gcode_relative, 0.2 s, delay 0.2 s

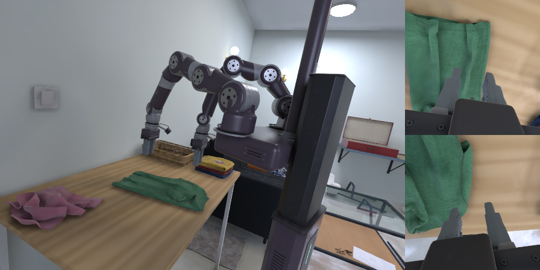R 352 32 133, 0 0 -100, 44 -90 0, 37. L 551 197 143, 5 2 -100, 44 -90 0, 35. Base. Camera -299 719 463, 67 -72 -19, -70 -70 14

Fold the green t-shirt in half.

M100 (base) 0.1 1.0 -1.9
